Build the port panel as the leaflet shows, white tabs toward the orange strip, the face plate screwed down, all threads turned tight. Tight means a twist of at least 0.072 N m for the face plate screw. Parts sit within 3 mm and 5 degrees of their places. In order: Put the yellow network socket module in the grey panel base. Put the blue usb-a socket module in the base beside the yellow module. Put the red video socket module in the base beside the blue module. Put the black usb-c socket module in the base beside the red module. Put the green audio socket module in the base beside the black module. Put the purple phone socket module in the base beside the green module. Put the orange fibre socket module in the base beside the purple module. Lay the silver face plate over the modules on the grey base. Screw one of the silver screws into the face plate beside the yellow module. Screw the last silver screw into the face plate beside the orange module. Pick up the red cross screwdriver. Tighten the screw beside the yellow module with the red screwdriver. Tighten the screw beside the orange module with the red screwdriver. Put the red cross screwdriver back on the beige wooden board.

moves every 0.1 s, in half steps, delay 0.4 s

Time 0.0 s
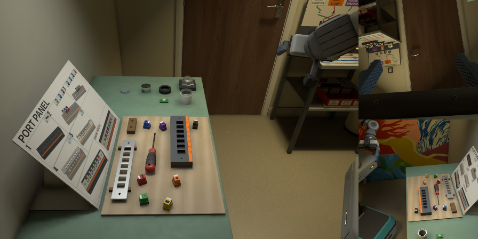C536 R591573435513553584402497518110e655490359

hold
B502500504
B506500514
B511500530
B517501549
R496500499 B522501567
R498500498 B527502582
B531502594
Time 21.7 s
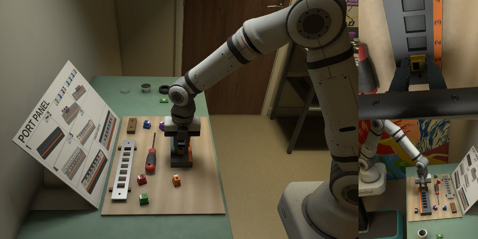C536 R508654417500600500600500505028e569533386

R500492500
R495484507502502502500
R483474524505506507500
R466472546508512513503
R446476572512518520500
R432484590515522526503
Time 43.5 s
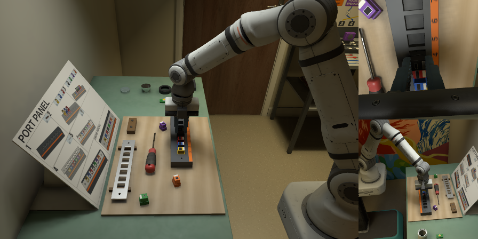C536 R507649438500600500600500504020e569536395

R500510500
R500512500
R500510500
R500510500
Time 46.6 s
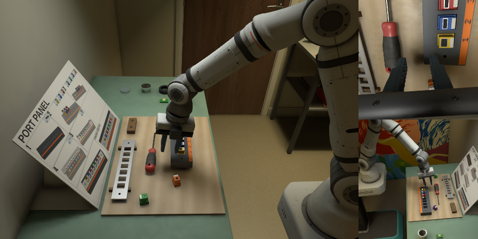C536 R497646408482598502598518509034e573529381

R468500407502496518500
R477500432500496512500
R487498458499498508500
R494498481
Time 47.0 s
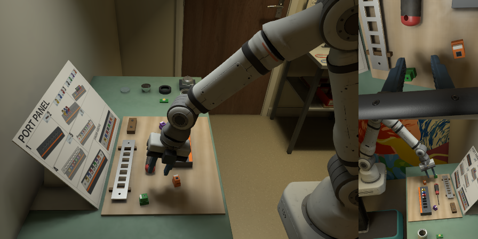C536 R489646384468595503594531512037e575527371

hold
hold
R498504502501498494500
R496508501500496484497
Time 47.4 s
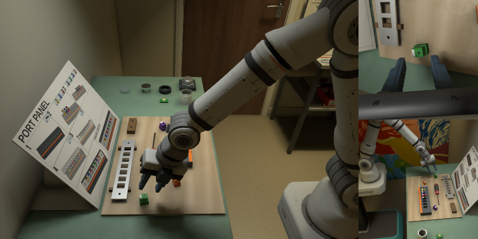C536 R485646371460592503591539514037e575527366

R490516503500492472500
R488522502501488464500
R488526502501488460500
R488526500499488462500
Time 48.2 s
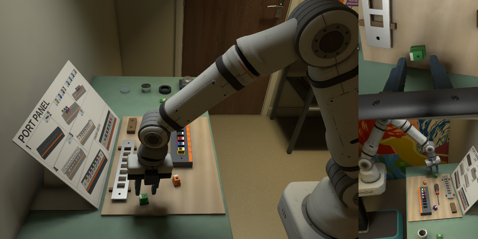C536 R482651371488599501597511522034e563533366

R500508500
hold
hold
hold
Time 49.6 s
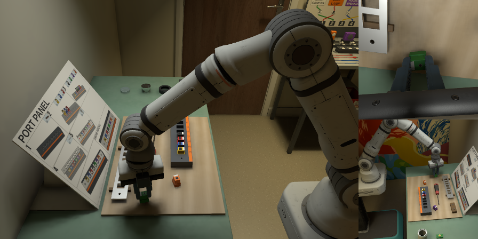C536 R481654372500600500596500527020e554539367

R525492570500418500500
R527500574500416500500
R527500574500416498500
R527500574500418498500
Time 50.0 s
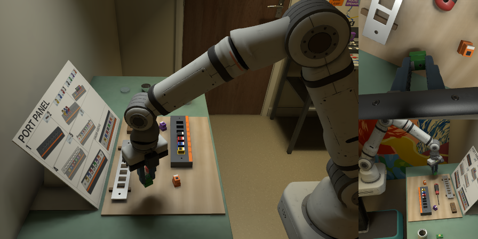C536 R484644380500600500578500563020e561534369

R527500574500418500500
R527500574500416500500
R527500574500416500500
R527500574500416500500
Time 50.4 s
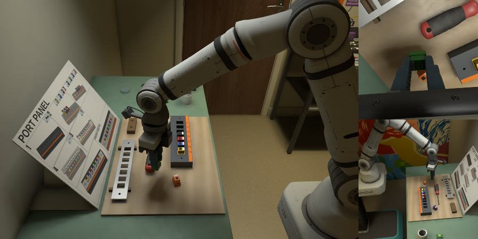C536 R490643395500600499528501596020e564533375

R527500574500416500500
R527500574500416500500
R527500574500416500500
R527498574500416500500
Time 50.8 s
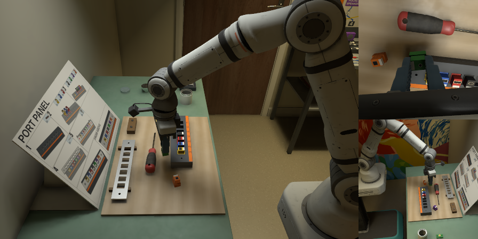C536 R495644411500600499468501595020e566533382

R527500574500418500500
R525502572500420502500
R524506566500426502500
R518514549500444500500
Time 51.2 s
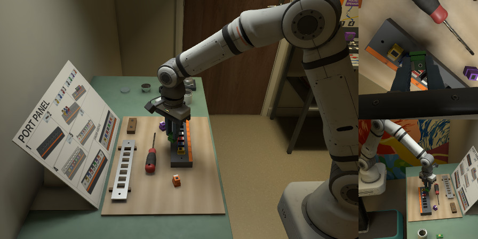C536 R501644427500600499419501559020e568534388

R512522532502462500500
R506522517502480500500
R503516506
R500510500
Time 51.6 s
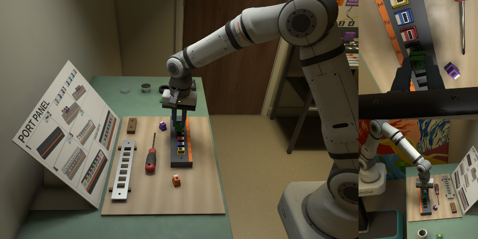C536 R506644441500600499400500508020e569535395

hold
hold
R500498500
hold
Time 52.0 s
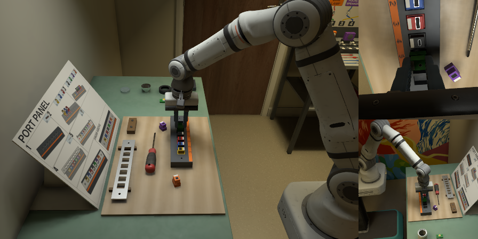C536 R507649444500600500400500495020e568537398

hold
R500502500
R500506502
R500508502
R500508502
R500508500
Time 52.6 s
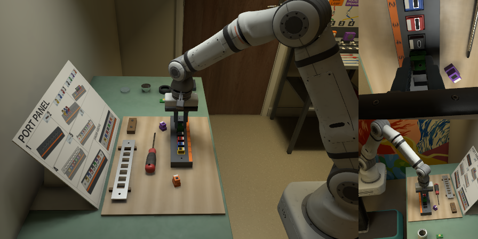C536 R507649444500600500400500495020e568537398

R500510500
R500510500
R500510500
R500510500
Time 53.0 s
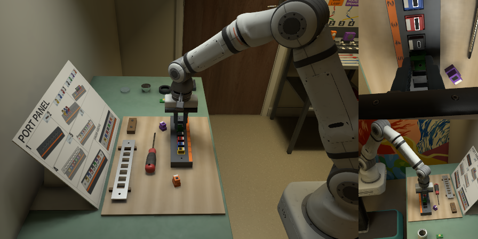C536 R506651445500600500400500495020e567538399

R500510500
R500508500
hold
hold
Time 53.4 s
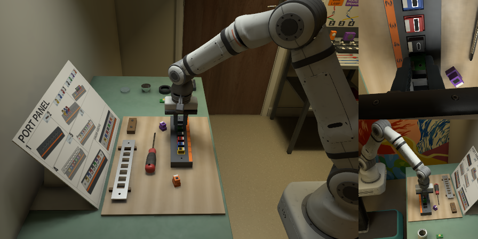C536 R506653445500600500400500495020e566539399

R500500500
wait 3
R500500500500500500511
hold
hold
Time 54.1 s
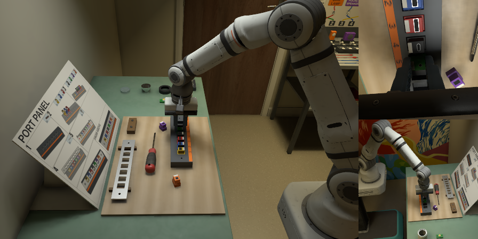C536 R506653445500600500400500495020e566539400

hold
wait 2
R500498500
R500492500
R498484502502506502500
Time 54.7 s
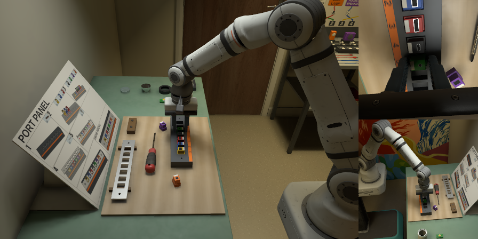C536 R506653445500600500400500495031e566539400

R493476505503516506500
R487472510507530511500
R477476519510550519500
R471482522512564528500
R466490526512570532500
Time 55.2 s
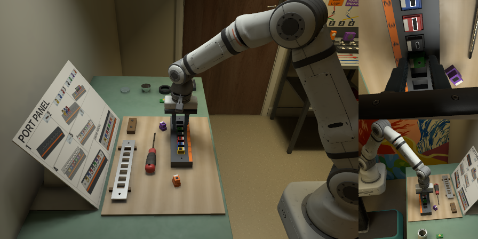C536 R506651445499600501400499498031e567539399

R464492526507568535500
R467498524503566537500
R473498523502558534500
R480500515501540524500
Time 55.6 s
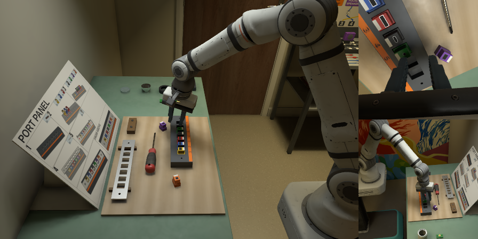C536 R501647449485598511408482535031e570536397

R489500511500524516500
R496500503
hold
R500498500500500500500
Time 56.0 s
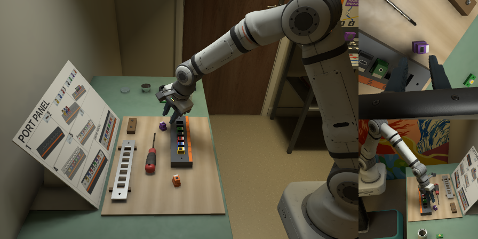C536 R494646454469592523439462569031e571535396

hold
R500502502498500498500
R498506502495500493500
R494510503490500485500
R491516505481500475500
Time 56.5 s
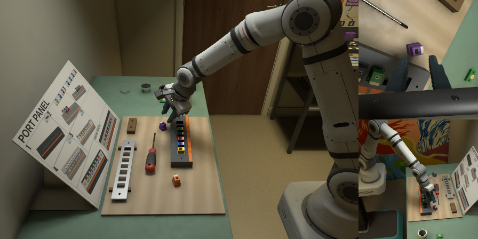C536 R493646454466591525446459574031e571535396

R489522507476500469500
R489526507472500466500
R489526505476500469500
R493528505483500478500
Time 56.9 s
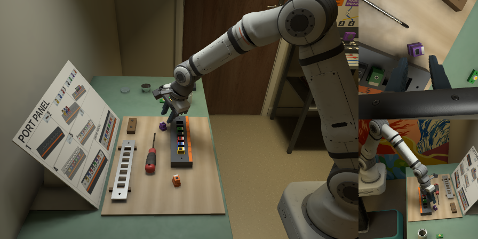C536 R493647455471593522444465575031e569537397

R496530503490500487500
R498524502
R500514500500500498469
R500506498
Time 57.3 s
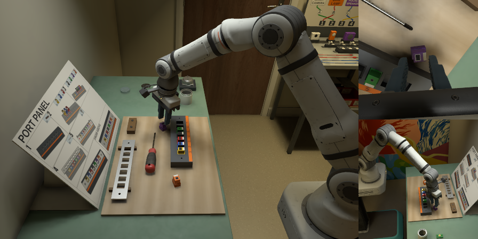C536 R490652456494600504439493579031e559547405

hold
R500500500
hold
hold
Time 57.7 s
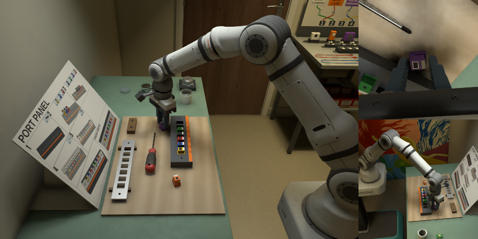C536 R490657457500600500439500579031e554553408

hold
hold
R502486500
R502468500500504500500
R508448497500518500500
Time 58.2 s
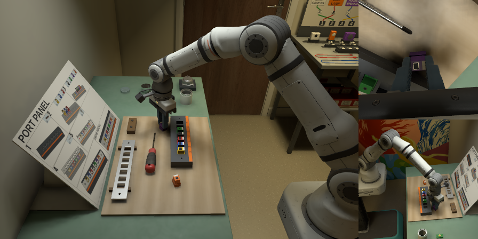C536 R490658456500600500439500579020e554553408

R517438496500536500500
R523448493500558500500
R525468491500576500500
R523486491500584500500
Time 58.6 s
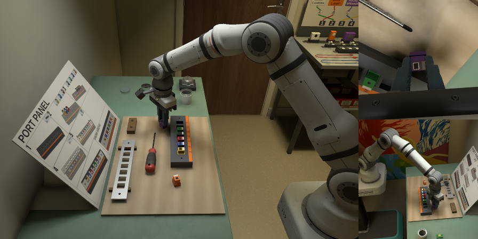C536 R490653456500600500441500581020e555551407

R521494493500586500500
R521500493500588500500
R519500494500588498500
R519500492500586498500
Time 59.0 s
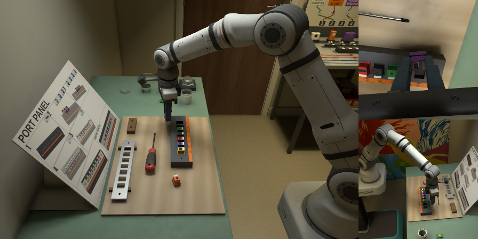C536 R495644455500600500483500598020e561545404

R521500493500586500500
R521498493500588500500
R521498495500588500500
R521502495500586500500
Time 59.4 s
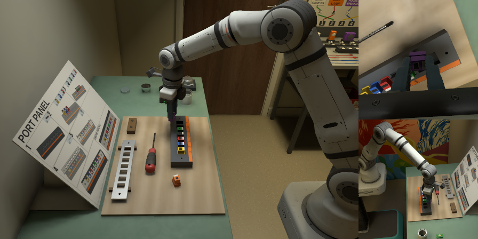C536 R499644454500600500545500589020e564542403

R521504495500580500500
R515512494502562500500
R509522495500542498500
R504524499500522498500
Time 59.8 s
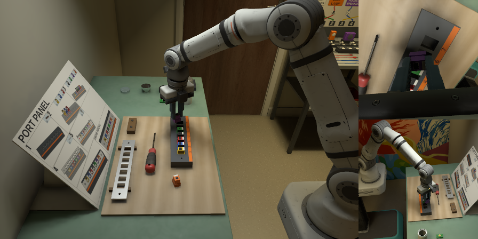C536 R503644452500600500589500545020e566540402

R502520500500508500500
hold
hold
R500500500
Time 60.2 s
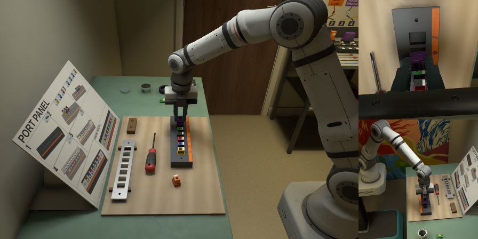C536 R506647451501600500600500506020e568539401

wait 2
R498502500
R498506498
R498510498
R500510500
R500510500
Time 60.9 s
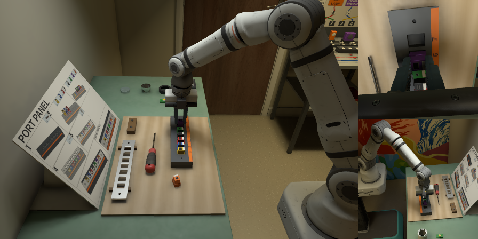C536 R506649451500600500600500505020e567540402

R500512500
R500510500
R500510500
R500510500
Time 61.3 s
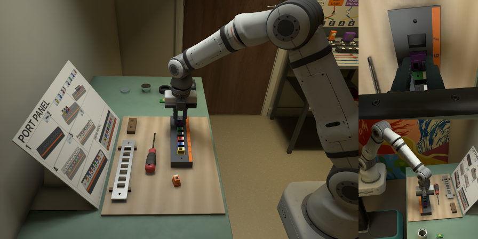C536 R506651451500600500600500505020e566540402

R500508500
hold
hold
R500500500
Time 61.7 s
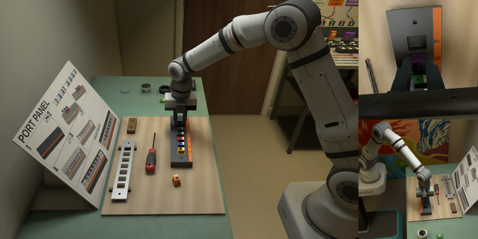C536 R506653451500600500600500505020e565541403

hold
hold
hold
R500500500500500500511
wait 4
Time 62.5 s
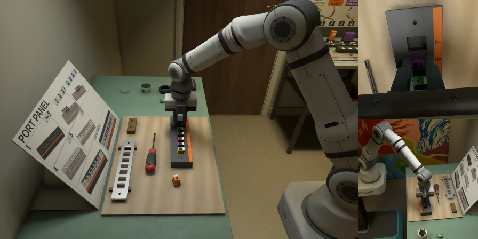C536 R506654451500600500600500505020e565542403

hold
R500498500
R500492500
R501486494500496502500
R502478482501484504500
R503474462503468506500
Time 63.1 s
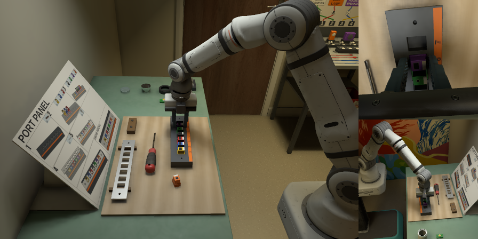C536 R506654451500600500600500505031e565542403

R502478440505450509500
R502484424507434511503
R501490413508426513500
R502490409510422513500
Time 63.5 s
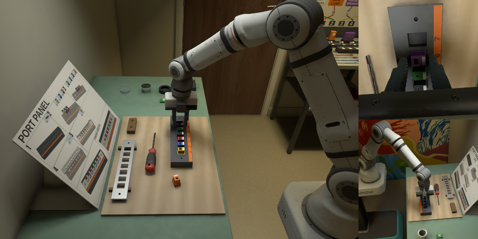C536 R506651449499600500600501510031e567540401

R504492410513422512500
R504494410515422512500
R502496409517424512500
R502498409521424511503
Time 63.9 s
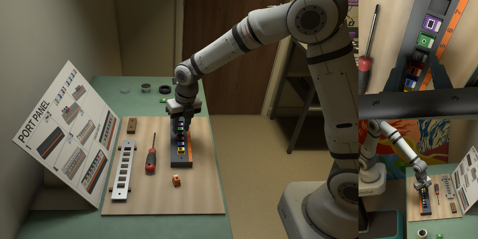C536 R507647434490599503585507552034e573532391

R502498409523424511500
R504498412523426511504
R503498418523430509500
R501500428521440507500
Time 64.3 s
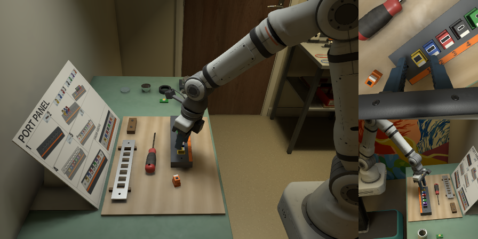C536 R507646415479598505543504590034e581526380

R501500448518458504500
R500498468512474504500
hold
R501500496
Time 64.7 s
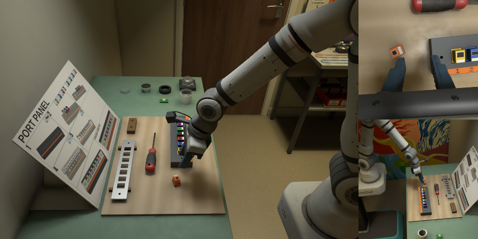C536 R508646397468594508491488599038e587523372

hold
hold
R498504502497500494500
R496508501496500485497
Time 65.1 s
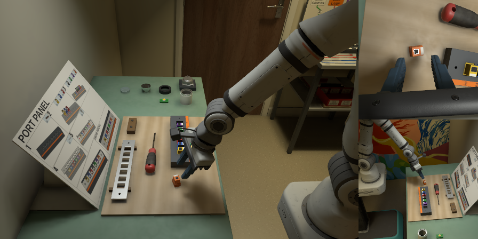C536 R508646389463593510470479593038e590522369

R490516503493502475500
R488522502490502466500
R488526502491502462500
R488528502491502464497
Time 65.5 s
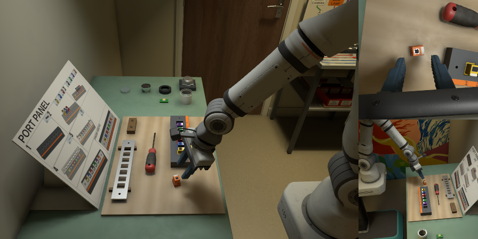C536 R508646389465593509470480593038e589522369

R492530501493502473500
R494530501496502483500
R498524500
R500516500498500500468
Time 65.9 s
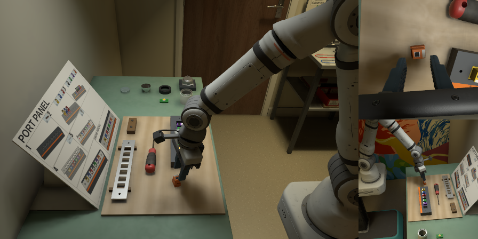C536 R506650389486599503468492594035e578526372

hold
R500502500500500500500
R500500500
hold
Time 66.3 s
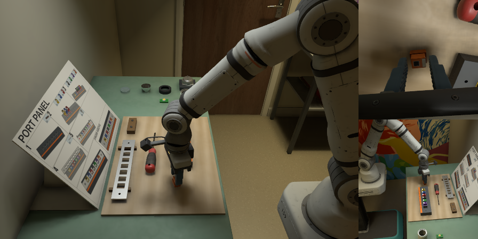C536 R504656389500600500469500595032e567531374

hold
R500486500
R499470504500504500500
R502448516500516500500
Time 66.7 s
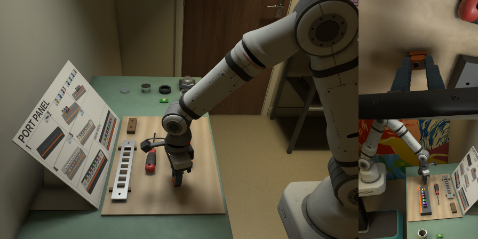C536 R504657389500600500469500595020e567531375

R502436534500534500500
R502446563500556500500
R502468589502574500500
R502488607502584498500
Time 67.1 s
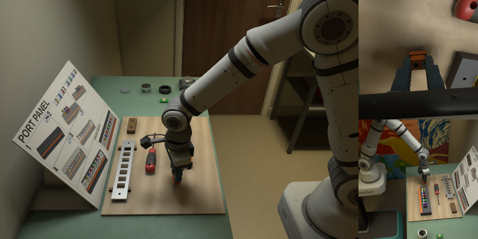C536 R504653390500600500471500596020e569530374

R503496613500586498500
R503500615500586500500
R505500618502588500500
R505500616502588500500
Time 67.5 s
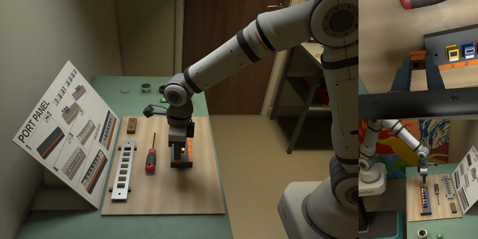C536 R505643405500600500515500599020e574528377

R503500615502586498500
R503502613502584498500
R502506605502580500500
R503514581502562500500
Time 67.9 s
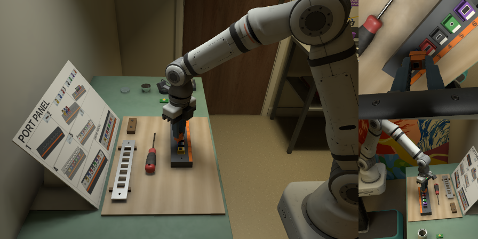C536 R505643429500600499571501570020e571532388

R503522555502542500500
R500524528502522500500
R499518510
R500510500
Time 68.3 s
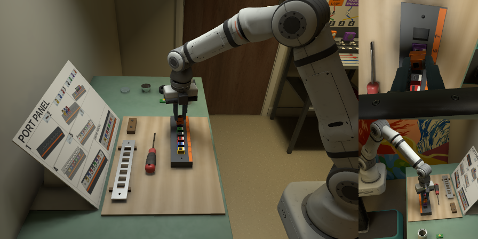C536 R506644452500600499598500518020e568538400

hold
hold
hold
R500500500
